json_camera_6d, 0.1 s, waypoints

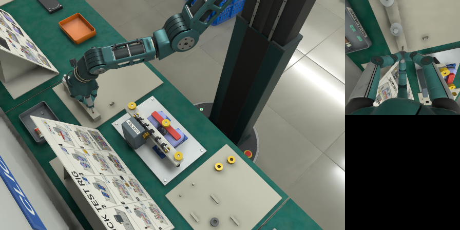R -302 -48 1110, -3 51 86, 100 8 -1, 7, tips 0 -11 152, 10 6 152, -10 6 152. Base. Camera 1051, 3 -50 -86
{"arm": {"position": [-0.302, -0.048, 1.110], "rotation": [0.071, -0.859, 0.508, 0.997, 0.079, -0.006], "gripper": 0.007, "thumb": [0.000, -0.011, 0.152], "index": [0.010, 0.006, 0.152], "middle": [-0.010, 0.006, 0.152]}, "base": [0.000, 0.000, 0.000]}

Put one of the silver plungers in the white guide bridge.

{"arm": {"position": [-0.302, -0.054, 1.099], "rotation": [0.070, -0.862, 0.502, 0.997, 0.076, -0.009], "gripper": 0.000, "thumb": [0.000, 0.001, 0.146], "index": [-0.006, -0.004, 0.142], "middle": [0.006, -0.004, 0.142]}, "base": [0.000, 0.000, 0.000]}
